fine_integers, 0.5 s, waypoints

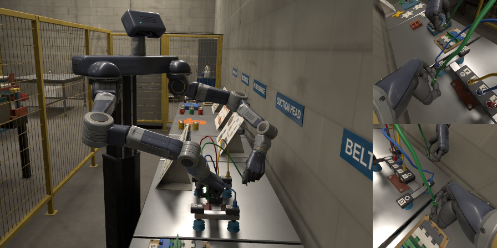R 513 -77 1039, -26 7 -96, 45 89 -6, 3, tips 18 34 106, 18 59 108, 7 45 62, -10 43 55, -22 42 51. L 518 155 1035, -37 -3 -93, -50 85 17, 4, tips 18 -33 107, 18 -59 108, 7 -45 62, -10 -44 56, -22 -42 51. Base. Camera 1161 -911 1569, -66 72 -23, 73 68 2
51330,-7744,103883,-6793,-27850,-82,332,1772,3378,10635,1817,5940,10758,656,4479,6219,-1024,4349,5526,-2198,4182,5073,51781,15500,103461,7667,-26564,-1062,383,1784,-3310,10677,1819,-5851,10788,658,-4535,6232,-1023,-4375,5563,-2210,-4219,5056,0,0,0

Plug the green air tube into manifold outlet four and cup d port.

44949,-4144,101073,-3966,-24956,-1447,0,1870,4390,10072,1950,5117,10345,657,4482,6211,-1046,4289,5522,-2144,4130,5155,45998,10496,101635,3563,-23959,859,0,1808,-4574,9916,2078,-4652,10041,660,-4533,6241,-1034,-4382,5556,-2224,-4222,4986,-5,-19,-4
